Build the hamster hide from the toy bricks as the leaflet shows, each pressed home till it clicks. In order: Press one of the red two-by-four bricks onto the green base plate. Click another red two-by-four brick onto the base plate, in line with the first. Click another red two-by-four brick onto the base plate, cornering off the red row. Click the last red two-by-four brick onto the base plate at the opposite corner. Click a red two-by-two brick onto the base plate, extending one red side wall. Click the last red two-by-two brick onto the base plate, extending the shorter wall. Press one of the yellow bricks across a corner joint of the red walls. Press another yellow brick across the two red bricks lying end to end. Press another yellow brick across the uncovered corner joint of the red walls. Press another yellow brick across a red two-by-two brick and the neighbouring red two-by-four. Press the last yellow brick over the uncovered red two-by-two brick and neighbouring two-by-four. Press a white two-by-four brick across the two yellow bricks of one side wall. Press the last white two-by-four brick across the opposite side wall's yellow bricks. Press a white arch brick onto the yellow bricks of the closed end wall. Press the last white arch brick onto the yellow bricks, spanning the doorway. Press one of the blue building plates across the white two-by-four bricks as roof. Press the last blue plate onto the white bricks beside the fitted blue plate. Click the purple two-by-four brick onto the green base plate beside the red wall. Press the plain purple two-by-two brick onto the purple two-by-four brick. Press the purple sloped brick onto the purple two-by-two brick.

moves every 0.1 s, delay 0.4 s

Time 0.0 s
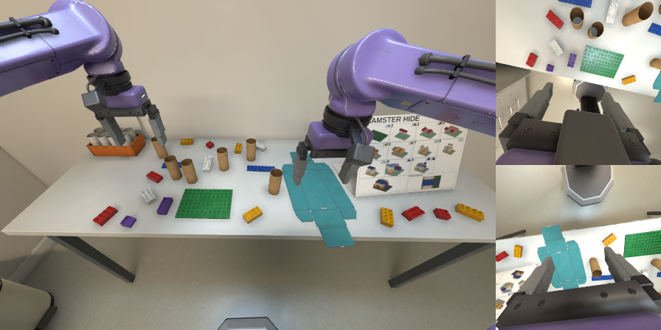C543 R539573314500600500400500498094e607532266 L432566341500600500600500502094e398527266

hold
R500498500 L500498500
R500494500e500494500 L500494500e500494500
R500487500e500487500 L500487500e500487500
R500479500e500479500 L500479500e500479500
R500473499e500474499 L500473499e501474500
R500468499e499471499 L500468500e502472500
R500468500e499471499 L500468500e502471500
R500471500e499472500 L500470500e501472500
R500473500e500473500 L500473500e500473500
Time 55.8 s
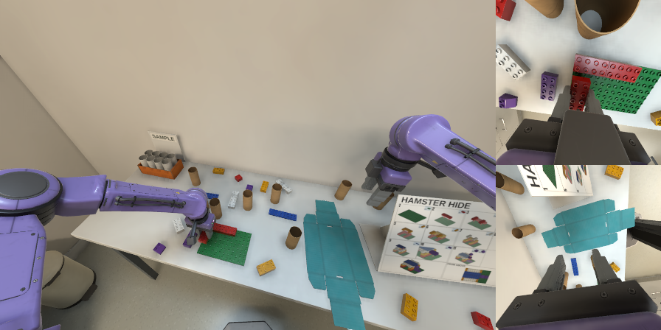C543 R591608329500600500476500403051e629573257 L457670330500600500597500476031e402563294

L499519502
L500515502
L500509502
L500505501
L500503500
L500504499
L500506500
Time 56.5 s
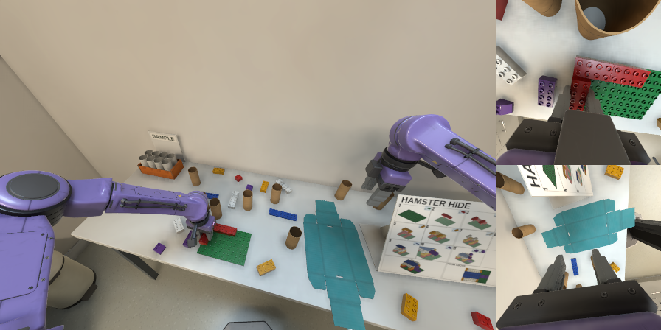C543 R591608329500600500476500403051e629573257 L457675330500600500597500475031e403566295

L500508500
L500512500
L500515500
hold
hold
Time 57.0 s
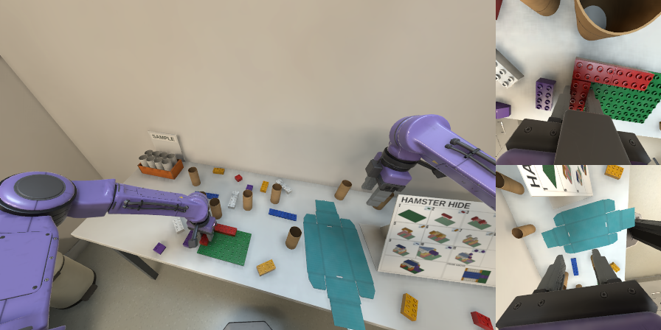C543 R591608329500600500476500403051e629573257 L457677331500600500597500475031e404567296

L500507500e498507500
L500503500
L500502500
hold
hold
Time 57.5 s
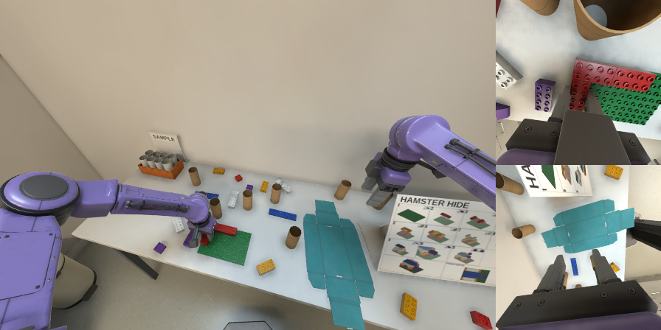C543 R591608329500600500476500403051e629573258 L457678332500600501597501475031e404568298

hold
L499501500499500500521
L499500500
L499494501
L499486501500499499500
L497474504500496499500
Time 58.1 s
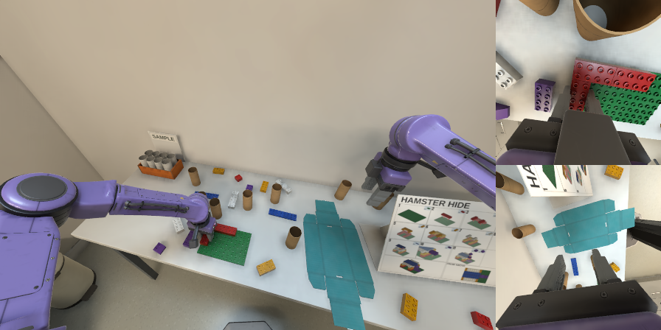C543 R591608329500600500476500403051e629573257 L457678331500600501597501475031e403568296

L494464509500492500500
L488455517500486500500e490477488
L483450525500481500500e489478487
L477451533500475500500e490480487
L473454538500471500500e495483491
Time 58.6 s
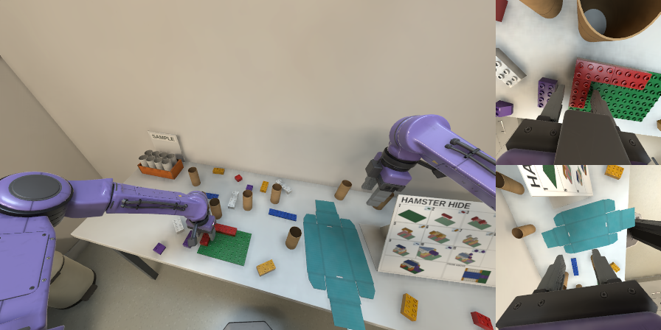C543 R591608329500600500476500403051e629573257 L456674331500600500597500476052e402566295

L469461541500468500500e500487495
L466467543500467500500e502492498
L464477544500466500500e506498503
L464488543500466500500e509504508
L465504540500468500500e512512513
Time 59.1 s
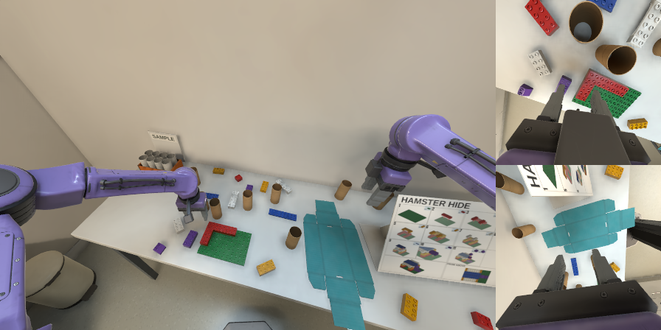C543 R591608329500600500476500403051e629573257 L449655342500600500600500505052e398557290

L468518536500471500500e513519515
L473535529500476501500e513529516
L479546522500482501500
L485553515501488501500
L490551510501492500500
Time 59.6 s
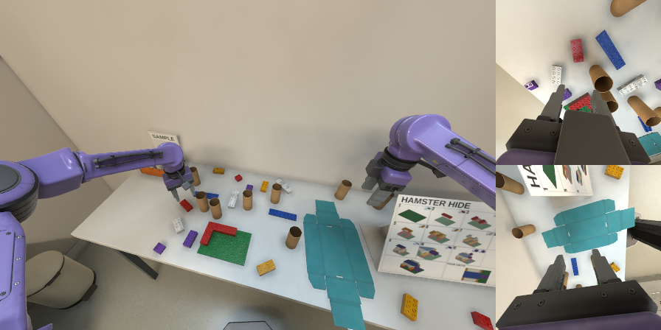C543 R591608329500600500476500403051e629573257 L435645360501600500585500552052e401556291

L495542505
L497529502501498500500
L499516501
hold
hold
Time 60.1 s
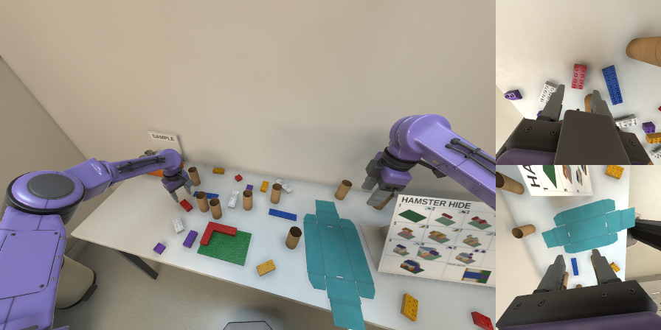C543 R591607329500600500476500403051e629573257 L426663370500600499568500573052e407569298

hold
hold
hold
hold
L501504499
L501509499
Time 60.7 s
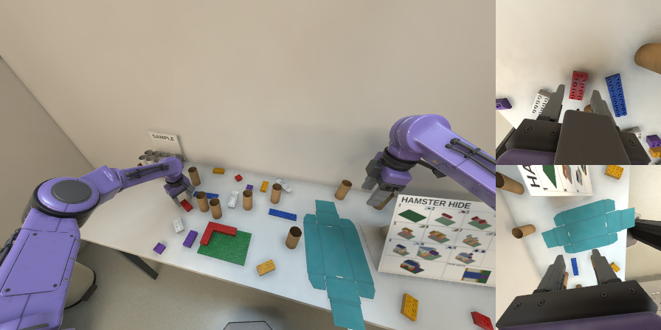C543 R591607329500600500476500403051e629573257 L425671370500600500567500574052e408574299

L501517499
L501521499
L501521499
L500516499
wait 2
L500501500
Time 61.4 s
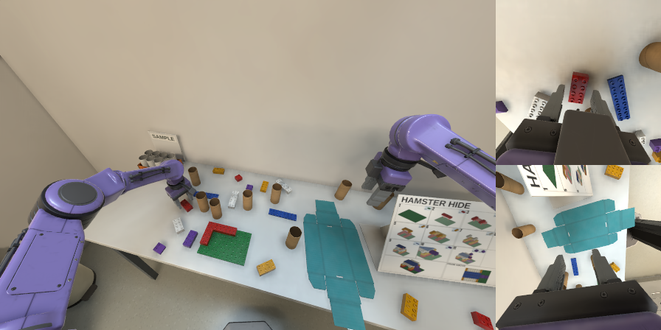C543 R591607329500600500476500403051e629573257 L425675370500600500567500574052e410577300

hold
hold
L500500500500500500469
hold
hold
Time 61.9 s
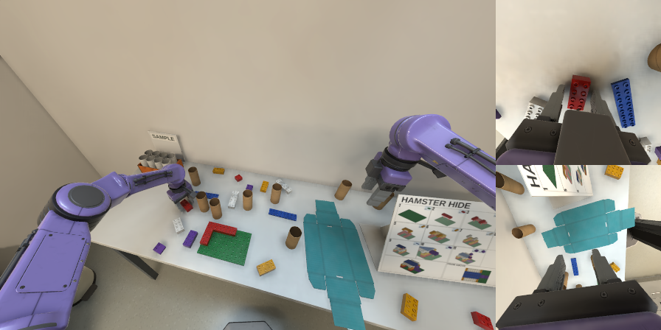C543 R591607329500600500476500403051e629573257 L425679370500600500567500574052e411579300

hold
L500498500
L501494499
L501487498e494491498
L503474497500501500500e490483496
L505460495500502500500
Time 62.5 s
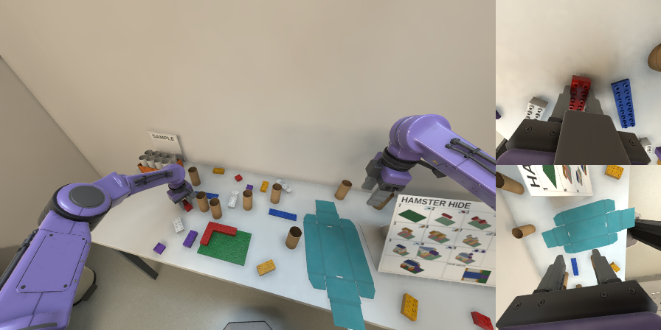C543 R591607329500600500476500403051e629573257 L425679370500600500567500574031e411580300

L509448491500504500500
L512443485499505500500
L518446478499508500500
L522453471499510500500e486462483
L529467463499513500500e486470483
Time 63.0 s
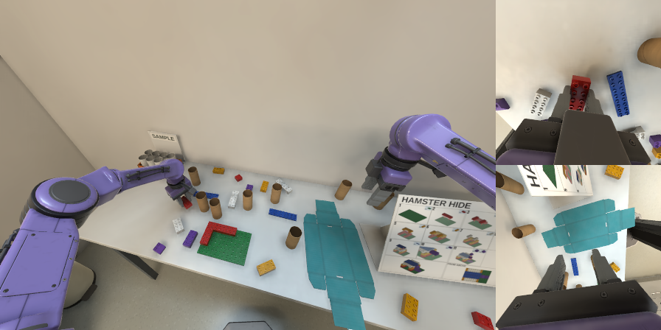C543 R591607329500600500476500403051e629573257 L427670369500600501568499573031e408574299

L533480457499516500500
L538495451499519500500
L540505449499522500500
L543512449499524500500e501493498
L544516451499526500500
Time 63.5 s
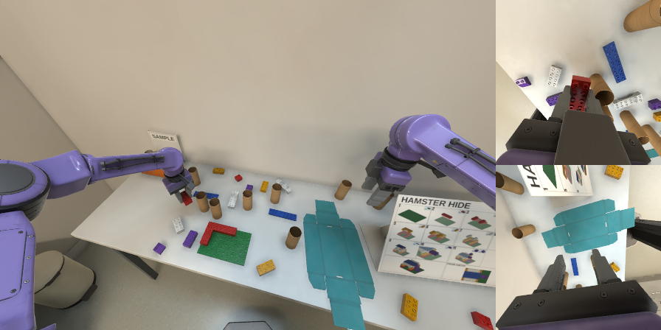C543 R591608329500600500476500403051e629573257 L435650358500600501577500563031e402557292

L546519455500529500500
L548522460500531499500
L551525468500532499500e525513518
L552527476499532499500e530520522
L547529484499529500500e532524522
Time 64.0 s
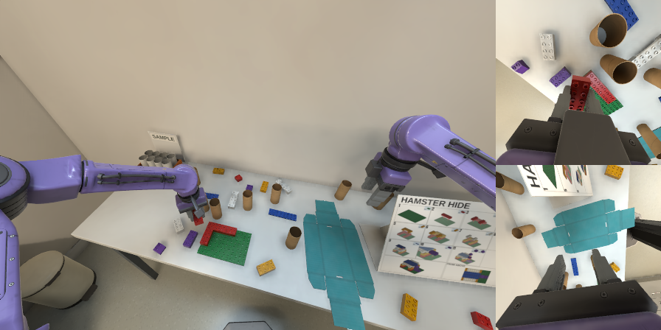C543 R591608329500600500476500403051e629573257 L453653337500600500594500534031e401551290

L541528490500525500500e531523519
L529524494500518499500
L519517497501511499500
L509509499500505499500
R499499500
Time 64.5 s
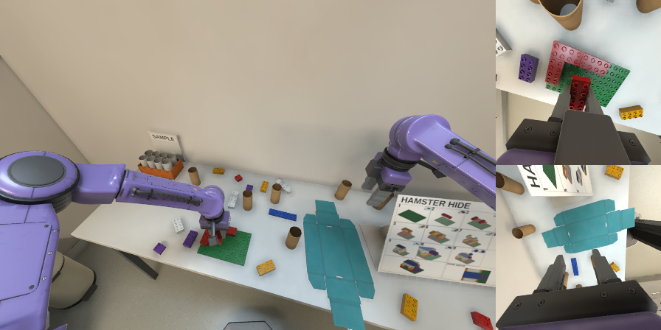C543 R591608329500600500476500403051e629573257 L473664325499600499599500489031e412556297

hold
hold
hold
L500500500
hold
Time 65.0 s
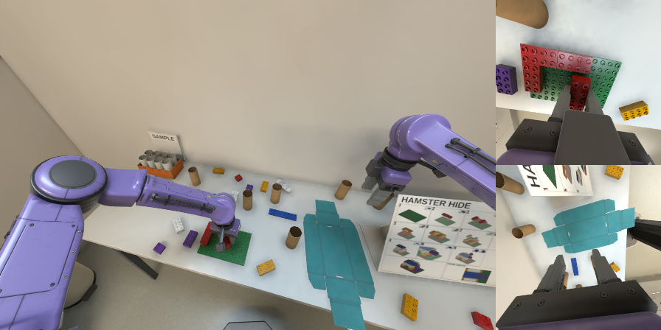C543 R591607329500600500476500403051e629573257 L480670324500600499597500475031e419562301

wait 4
L499508500
L499516500500501500500
L499519500
L501515501
L501508501501500500500
L500505501
L500503500
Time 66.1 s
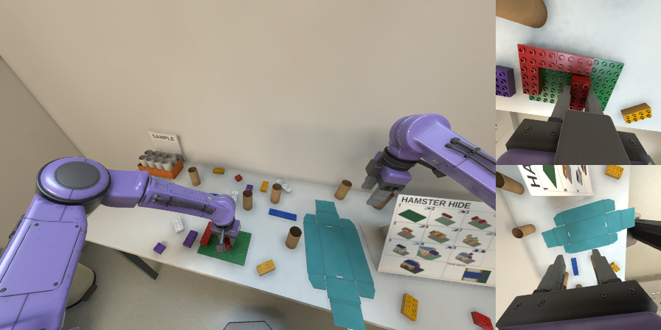C543 R591607329500600500476500403051e629573257 L480673324500600499597500475031e420563301

L500504500
L500506500
L500509500
L499511500e501510502
L499514500
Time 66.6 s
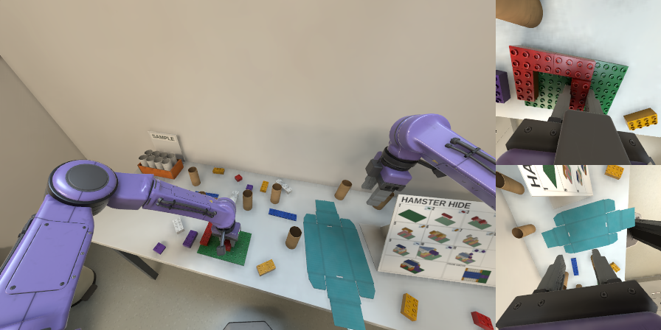C543 R591607329500600500476500403051e629573257 L480676324500600500597500475031e421565302

L499514500
hold
L499507500
L499502499
L499501499
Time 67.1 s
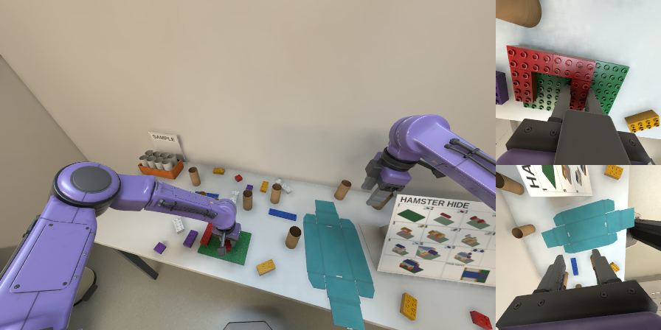C543 R591608329500600500476500403051e629573258 L480678325500600501597500475031e421567304

hold
hold
hold
R502498498500503500500 L500501500499500500521
R505496497500506500500 L500500500
R511494492500512500500 L500495500
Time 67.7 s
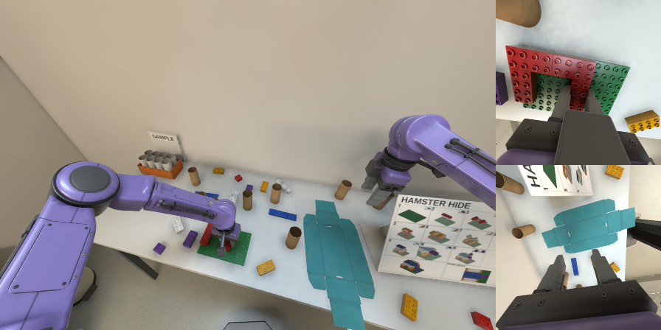C543 R591608329500600500476500403051e629573257 L480678324500600500597500475031e421567302

R516494488500518500500 L499487500
R523497482500526500500 L497474500e489484494
R528502479500531500500 L494462500e485478491
R531509477500535500500 L486453500e477472486
R532514476499536500500 L478449501e470469481
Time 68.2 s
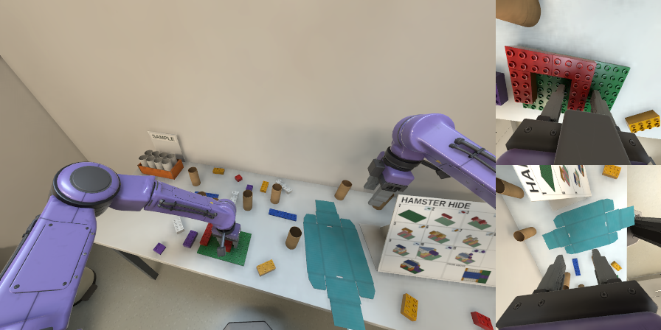C543 R592607328500600500470500404051e630573256 L480678324500600500597500475052e421567302

R532517475499537500500 L466451501e463472476
R532518475499537500500 L458455502e458476471
R532518475500537499500 L451459502e454482467
R533519476500537499500 L447462502e454486464
R533520476500537500500 L445463502e456490462
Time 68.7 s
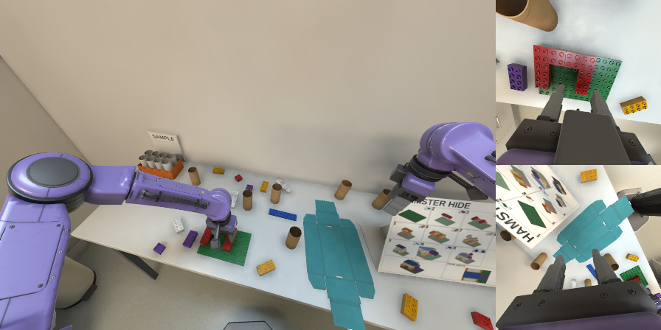C543 R603608319500600500432500427051e632576244 L476662325500600500597500475052e414557298

R533521476500537500500 L444464502e458494460
R533521475500536500500 L444465502e461498459
R533521475500536500500 L444465502e465501459
R533522475500537500500 L444465502e469502459
R533523476500537500500e493501472 L443464502e472505460
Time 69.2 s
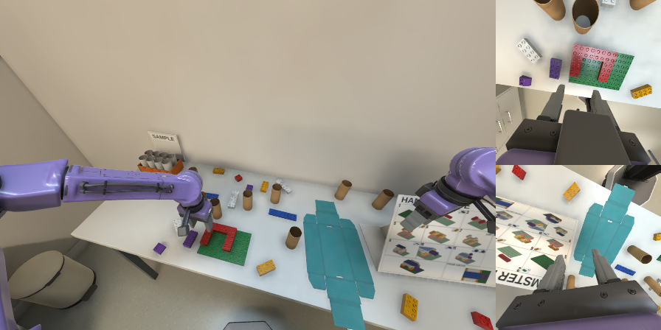C543 R617616309500600500404500473051e633581229 L456644326501600500597499475052e395549284

R533524476499537500500e493500474 L443464503e475508463
R533524476499536500500 L443464503e479510466
R533525476500537500500 L443465503e482511469
R533526476500537499500 L444465503
R533527475500537499500 L448468502
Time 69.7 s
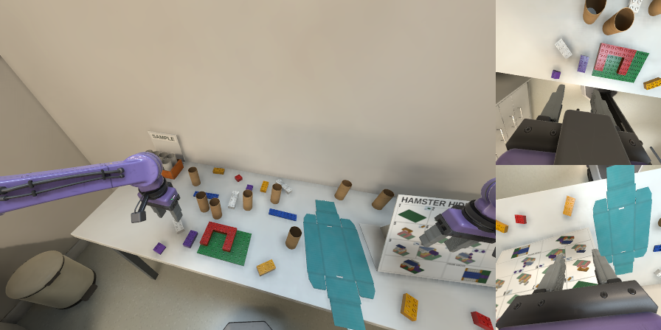C543 R631625298500600500404499527051e630584215 L433629327501600500597499475052e379550266

R533527475500537499500 L454472502
R533528475500537500500 L465479502
R533529476500537500500 L475486502
R533530476500536500500 L486492501
R533530476500536500500e496505493
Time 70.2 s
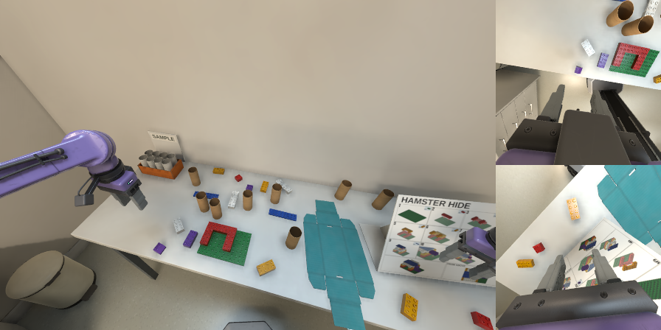C543 R645636288500600500432500573051e627584207 L410614328501600500597499475052e371554253

R533530475500536499500
R533530476500537499500
R532532476500537499500
R532534477500536500500
R528534479500532500500e501506504
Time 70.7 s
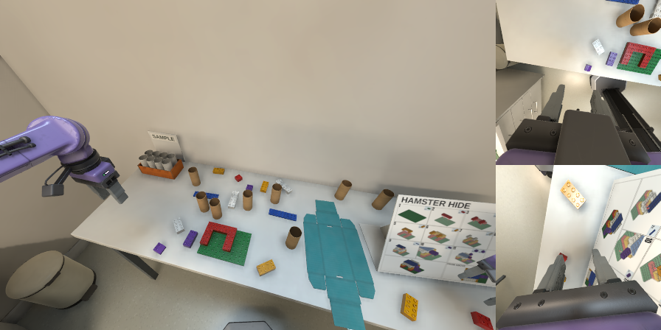C543 R659649277499600500480500598051e625584202 L400608328500600500597499475052e370555250

R525532482500527499500
R518525487500520499500
R512518491500513499500
R506509495501507500500
R502504498
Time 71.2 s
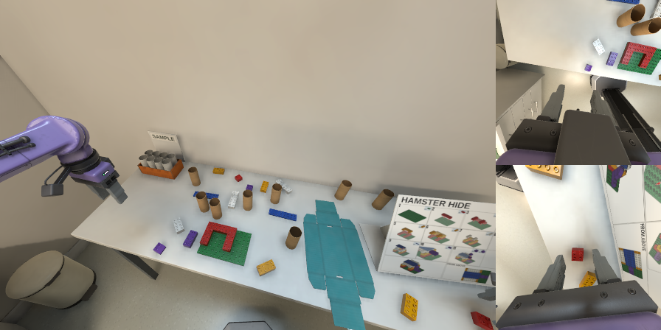C543 R673663267499600500533501594051e625586203 L400608329500600500597500475052e370555250

hold
hold
hold
hold
hold
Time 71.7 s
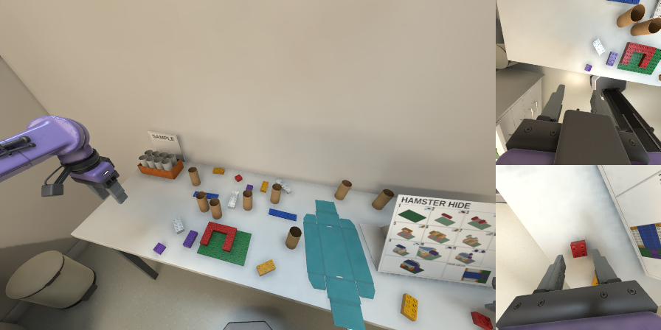C543 R678670263499600500551500586051e625588204 L400608329500600500597500475052e370555250

R500505501
R501510501
R501518502
R501521502
R500521501
R500516501500499499500
R500509500
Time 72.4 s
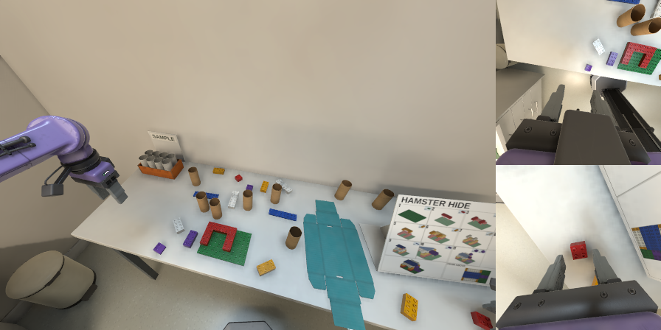C543 R678672264499600500551500586051e626588205 L400608329500600500597500475052e370555250

hold
R500501499500500500500
R500500500
Re499502499
hold
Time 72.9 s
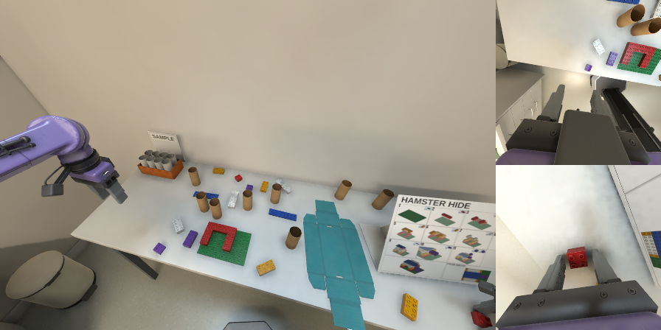C543 R678679264500600500550500586051e627589208 L400608329500600500597500475052e370555250

hold
L500500500
R500500500500500500469
hold
hold
hold
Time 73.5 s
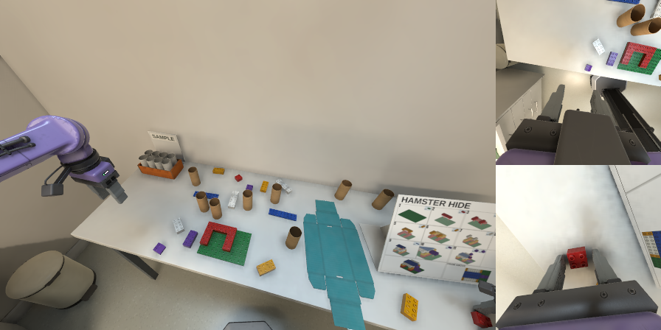C543 R678679264500600500550500586051e626590208 L400608328500600500597500475052e370555250

R500499500
R498495502500498500500
R495490505500496500500
R488481510500490500500
R481473515500484500500
R473467522500476500500e498495493
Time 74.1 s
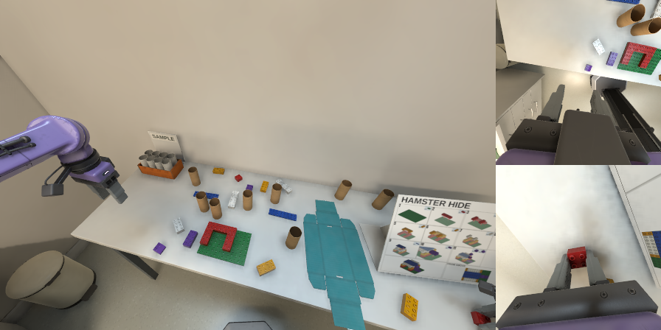C543 R678679264500600500550500586030e626590208 L400608329500600500597500475052e370555250

R467466527499471500500e498497495
R461468530499467501500
R458471531500465501500
R456473531500464501500
R454473530500464500500
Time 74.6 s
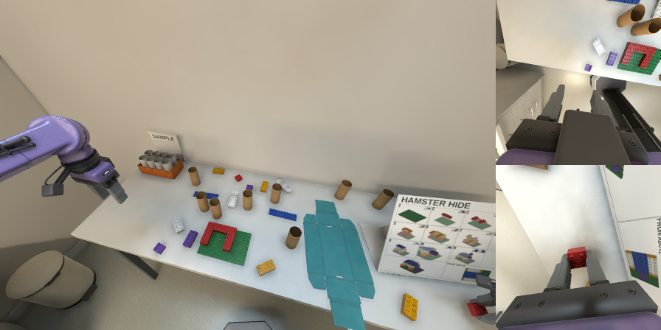C543 R672670270500600500531499595030e626588205 L400608329500600500597500475052e370555250

R453474529500464500500
R452475527500464500500
R452479525500464501500e505499512
R451482524499464501500e506501515
R451488523499464501500
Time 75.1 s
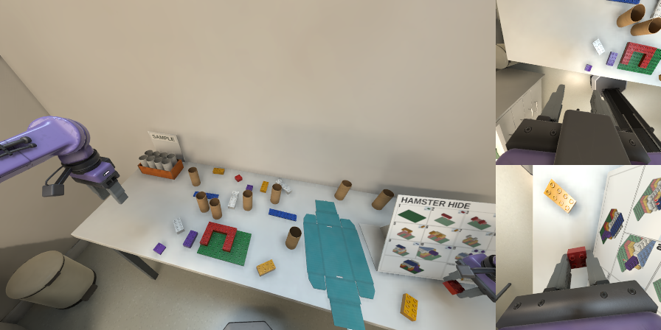C543 R653657283500600500480500598030e626586205 L400608329500600500597500475052e370555250

R450491522500464500500
R450495520500463500500
R449497518500463500500
R448499517500464501500
R448499516500464501500
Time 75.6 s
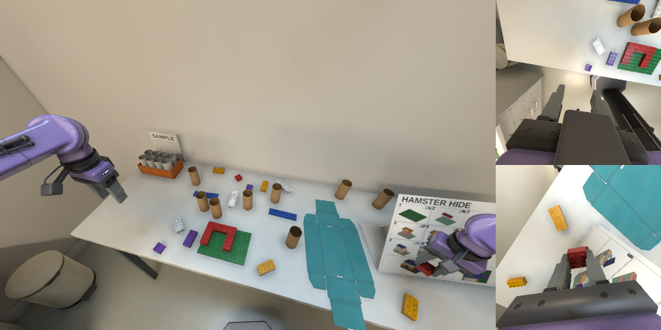C543 R633649294500600500433500574030e628585210 L400607329500600500597500475052e370555250

R448499514500464501500
R448499512500464500500
R448500510500464500500
R448500509500464500500
R448500508500464501500
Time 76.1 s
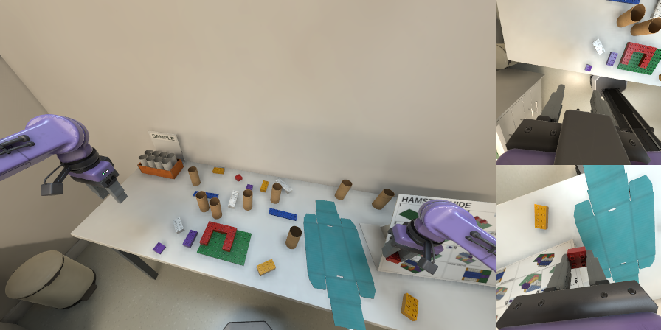C543 R611648302500600500404500529030e631584220 L400607329500600500597500475052e370555250

R448499507500464501500
R449499506500464501500
R449499504500464500500
R450500502500464500500
R450500501500464501500
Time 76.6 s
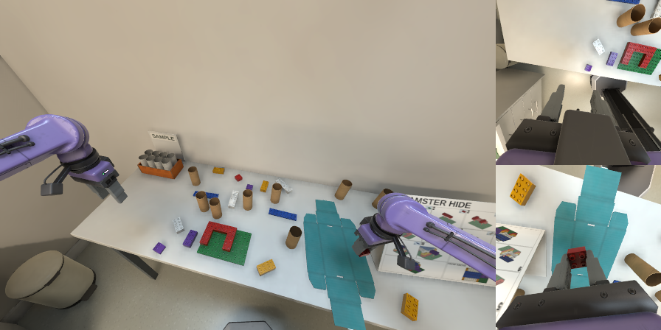C543 R589648306501600499403500476030e633582234 L400607329500600500597500475052e370555250

R451500500500464501500
R451499499500464501500
R452499497500463500500
R452499496500464500500
R453500495500464501500
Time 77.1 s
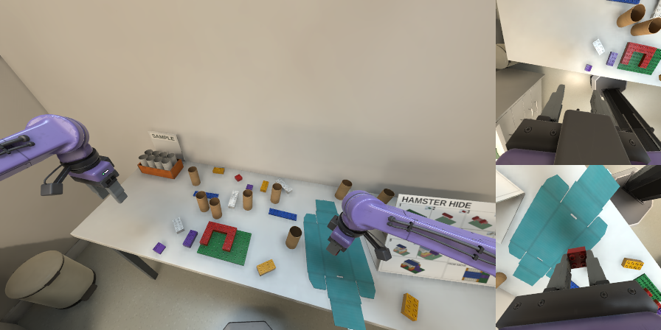C543 R568647307501600499429500429030e631578252 L400607329500600500597500475052e370555250

R454500494500464501500
R455500493500464501500
R456499492500464501500e471499536
R457499492500464501500e469501534
R458499491500464501500e469504531
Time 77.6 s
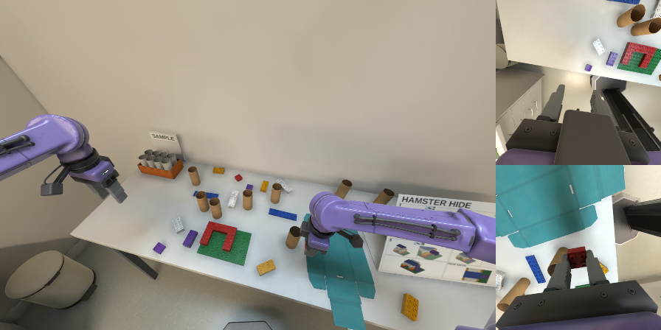C543 R547647306501600500476500403030e623574272 L400607329500600500597500475052e371555250

R462500491500467500500
R467500491500471500500
R476499494500478501500
R484499495500485501500
R492500497500492501500
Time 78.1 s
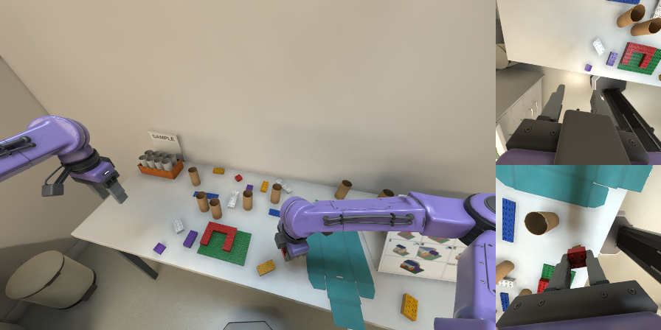C543 R528648303500600500529500404030e610574288 L400608329500600500597500475052e370555250

hold
hold
hold
B501500500
B509500500
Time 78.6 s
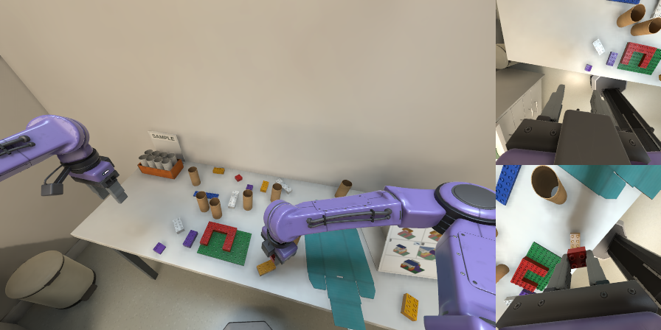C543 R520647301500600500553500415030e602574295 L400607329500600500597500475052e370555250

B523500500
B540500500
B552500501
B559500501
B558500501
B550500500
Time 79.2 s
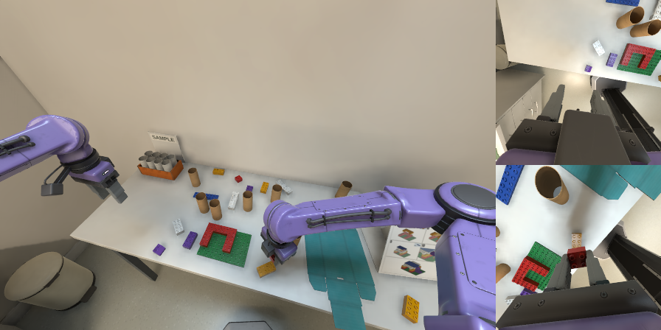C543 R520647302500600501554500416030e602574297 L400607329500600500597500475052e370555252

B536500500
R500498496 B519500500
B506500506
B499500519
L499498496 B499500537
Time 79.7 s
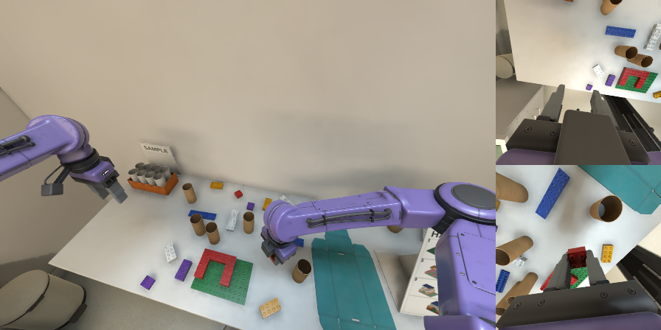C543 R520648300500600499553499416030e602574293 L400608328500600499597500475052e371555248

L498500498 B500500554
R498500502 B500500566
B500500573
L499500499 B500500574
B500500570
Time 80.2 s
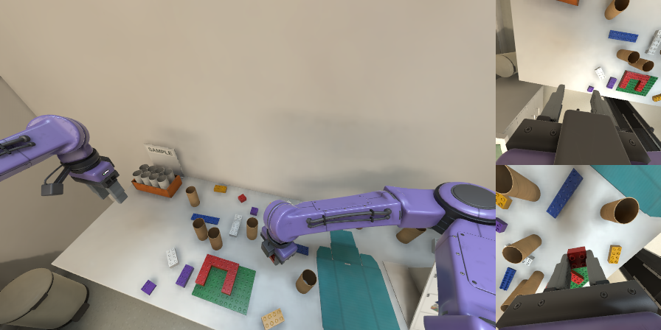C543 R519647301500600500554500416030e601574295 L399607329500600500597500475052e370555251

R500500499 B500500561
B500500549
B500500533
R502500500 L502500501
L503499501
